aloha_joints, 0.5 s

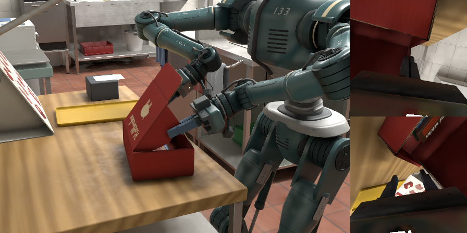R joints 85 34 -111 139 24 -105 157, 404 -137 108, 77 -16 -62, 54 69 49, 58. L joints 87 43 -119 131 -6 -72 107, 478 106 121, 90 -22 -38, 24 97 -1, 2. Torso joints 425. Base. Camera 930 996 523, -43 -84 -34, -89 46 0
[1.514, 0.758, -2.077, 2.285, -0.099, -1.256, 1.866, 0.02, 1.478, 0.590, -1.945, 2.419, 0.413, -1.826, 2.747, 0.53, 0.425, 0.000, 0.000, 0.000]

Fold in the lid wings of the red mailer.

[1.510, 0.754, -2.077, 2.284, -0.110, -1.267, 1.866, 0.00, 1.577, 0.900, -1.829, 2.470, 0.590, -1.498, 2.660, 0.56, 0.425, 0.000, 0.000, 0.000]
